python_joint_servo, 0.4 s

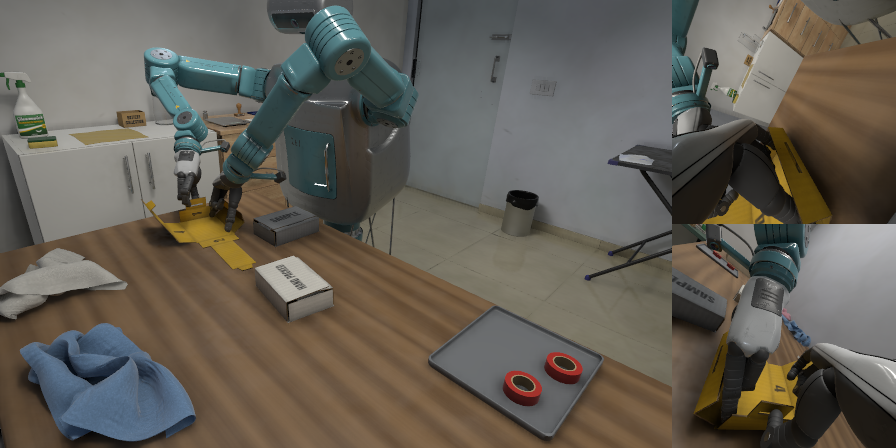R joints 118 38 -123 123 29 -31 76, 504 -45 45, 16 18 -97, 65 72 25, 31, tips 16 15 107, 16 78 108, 7 44 74. L joints 133 13 -142 114 37 0 41, 458 2 14, 29 -6 -95, 20 98 0, 60, tips 13 5 124, 14 -98 126, 6 -44 73. Torso joints 188. Base. Camera 948 803 408, -69 -60 -40, -67 74 3
right.servo_j([2.063, 0.669, -2.146, 2.142, 0.511, -0.543, 1.332])
right.gripper.move(0.031)
right.move_thumb(0.016, 0.015, 0.107)
right.move_index(0.016, 0.078, 0.108)
right.move_middle(0.007, 0.044, 0.074)
left.servo_j([2.325, 0.233, -2.480, 1.995, 0.647, 0.002, 0.723])
left.gripper.move(0.060)
left.move_thumb(0.013, 0.005, 0.124)
left.move_index(0.014, -0.098, 0.126)
left.move_middle(0.006, -0.044, 0.073)
torso.move(0.188)
base.move(0.000, 0.000, 0.000)

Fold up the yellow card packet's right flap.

right.servo_j([2.111, 0.535, -2.169, 2.068, 0.658, -0.549, 1.309])
right.gripper.move(0.030)
left.servo_j([2.303, 0.241, -2.482, 1.984, 0.638, 0.007, 0.714])
left.gripper.move(0.058)
left.move_thumb(0.016, 0.002, 0.124)
left.move_index(0.016, -0.097, 0.126)
left.move_middle(0.006, -0.043, 0.073)
